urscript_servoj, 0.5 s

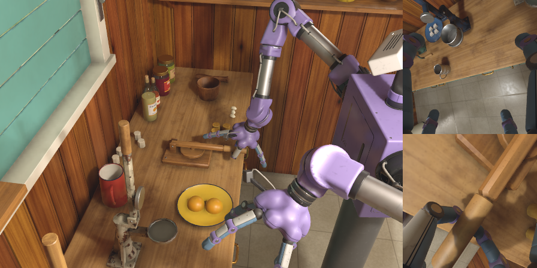R joints -48 140 131 -152 42 21, 442 -389 26, 33 -16 -93, -28 -96 7, 0, tips 0 -8 164, 146 0 157, 0 8 164, -146 0 158. L joints 25 114 135 -114 89 -56, 474 417 435, 55 20 -81, 29 -96 -4, 195, tips 0 110 179, 110 0 179, 0 -110 179, -110 0 179. Camera 572 957 1210, 1 -78 -62, -100 -1 0
servoj([-0.8345, 2.4435, 2.2921, -2.6555, 0.7350, 0.3583]) # right
rq_move(255) # right
set_thumb([0.000, -0.008, 0.164]) # right
set_index([0.146, 0.000, 0.157]) # right
set_middle([0.000, 0.008, 0.164]) # right
set_ring([-0.146, 0.000, 0.158]) # right
servoj([0.4297, 1.9959, 2.3562, -1.9891, 1.5458, -0.9768]) # left
rq_move(0) # left
set_thumb([0.000, 0.110, 0.179]) # left
set_index([0.110, 0.000, 0.179]) # left
set_middle([0.000, -0.110, 0.179]) # left
set_ring([-0.110, 0.000, 0.179]) # left

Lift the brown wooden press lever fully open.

servoj([-0.6028, 2.2724, 2.3820, -2.4641, 0.8973, -0.0356]) # right
set_thumb([0.000, -0.001, 0.157]) # right
set_index([0.131, 0.000, 0.169]) # right
set_middle([0.000, -0.005, 0.154]) # right
set_ring([-0.134, 0.000, 0.166]) # right
servoj([0.4316, 1.9919, 2.3567, -1.9928, 1.5508, -0.9788]) # left
